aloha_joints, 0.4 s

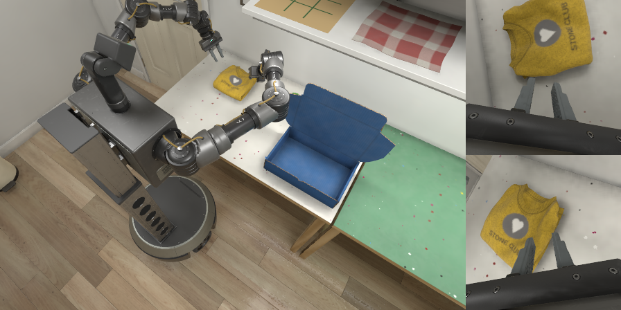R joints 94 22 -94 67 -53 14 96, 708 -85 102, 27 54 -80, 74 -65 -19, 29. L joints 110 17 -128 64 -40 40 43, 695 148 116, 10 -41 -90, -92 30 -25, 29. Torso joints 608. Base. Camera -158 -668 1060, 39 33 -86, 64 -77 -1
[1.915, 0.298, -2.236, 1.124, -0.692, 0.691, 0.747, 0.26, 1.632, 0.377, -1.640, 1.176, -0.921, 0.239, 1.682, 0.27, 0.608, 0.000, 0.000, 0.000]

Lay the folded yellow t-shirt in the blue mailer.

[1.954, 0.273, -2.252, 1.187, -0.745, 0.641, 0.501, 0.26, 1.638, 0.408, -1.644, 1.266, -0.916, 0.203, 1.652, 0.27, 0.608, 0.000, 0.000, 0.000]
